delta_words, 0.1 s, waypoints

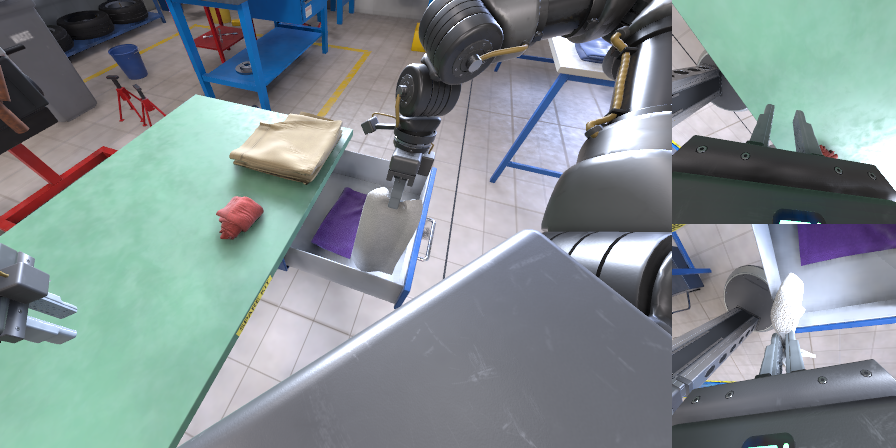R 122 401 352, -8 97 -21, 35 23 91, 7. L -377 364 97, 0 100 0, -50 0 87, 28. Base. Head -30 54. Camera 1365, 0 81 59, 100 0 0

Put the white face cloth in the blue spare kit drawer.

R left 2 down 7 near 3 tipaway 0 close 2 L right 0 tipaway 0 B500500499 E501500
